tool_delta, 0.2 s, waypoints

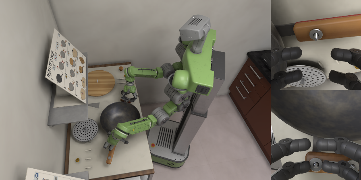R -20 1234 880, -4 92 -39, -100 0 10, 6, tips 18 -14 128, 18 8 127, -18 15 129, -18 -16 129. L -142 1208 527, -37 92 14, -35 0 -94, 37, tips 18 27 130, 18 -26 131, -18 -27 131, -18 27 131. Base. Camera 1327, 2 78 63, 100 -2 0

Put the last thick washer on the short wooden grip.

R499500502500500500499t500500500i500500500m500493497r500507497 L500500500t500501500i500500500m500500500r500499501 B500500500
